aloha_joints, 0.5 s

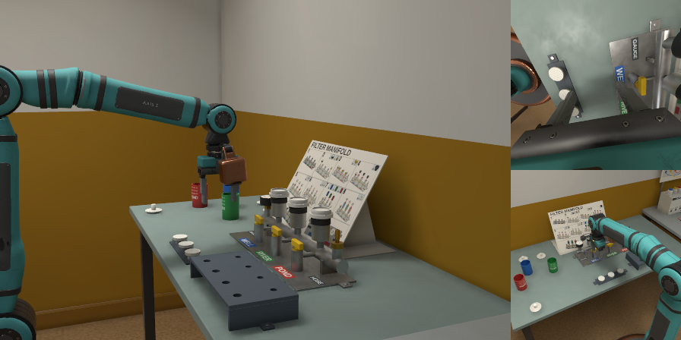R joints -9 -3 106 0 77 91, 620 84 126, 0 0 -100, 99 12 0, 76. Camera 380 -1315 439, 24 96 -16, 97 -24 0
[-0.149, -0.046, 1.843, -0.002, 1.343, 1.595, 0.69]

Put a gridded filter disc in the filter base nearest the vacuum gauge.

[-0.205, -0.191, 2.101, -0.001, 1.235, 1.650, 0.69]
